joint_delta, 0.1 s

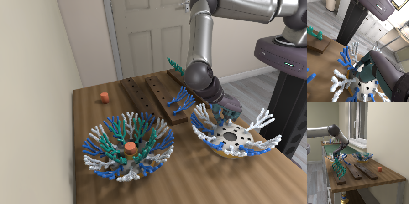R joints 27 83 68 88 -49 89 -120, 424 109 52, -3 -5 -100, -99 14 2, 0, tips 15 36 123, 17 56 126, 7 45 63, -10 43 56, -22 42 51. Torso joints 730. Base. Camera 810 531 508, -25 -78 -57, -94 34 -6

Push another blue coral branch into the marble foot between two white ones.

R497518492492485492496500t504524490i504476489r500500500l500500500 T498 B500500500
